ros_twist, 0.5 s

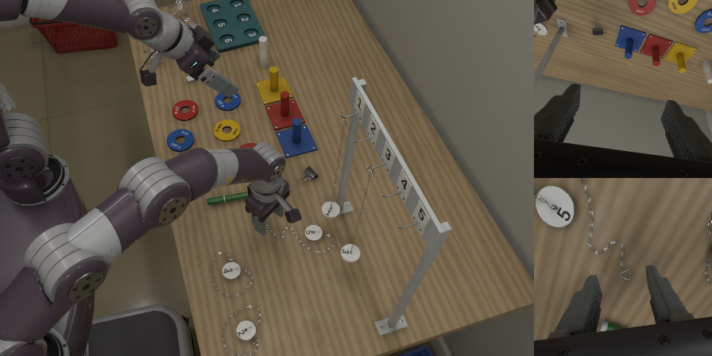R 522 87 852, 0 -1 -100, -81 -59 1, 52. L 472 277 1152, 55 12 -83, -19 98 1, 94. Camera 421 -480 1875, 10 55 -83, 98 -22 -3

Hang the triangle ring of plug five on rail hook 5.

right_twist: {linear: {x: 0.000, y: 0.001, z: -0.010}, angular: {x: 0.00, y: 0.00, z: 0.14}}
right_gripper: {position: 0.038}
left_twist: {linear: {x: 0.000, y: 0.000, z: 0.000}, angular: {x: 0.00, y: 0.00, z: 0.00}}
left_gripper: {position: 0.093}
